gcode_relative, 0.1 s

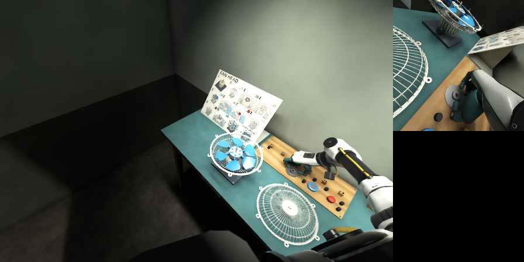R 337 -585 10, 0 -1 -100, 83 56 0, 20, tips 17 23 107, 17 71 108, 6 43 75, -10 40 66, -22 39 60. Base. Head -15 46. Camera 69 -28 708, 67 -18 -72, -26 -97 0

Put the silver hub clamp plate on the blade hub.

G91 G1 X0.3 Y0.3 Z-2.4 A0.0 B0.0 C0.0 S19.9
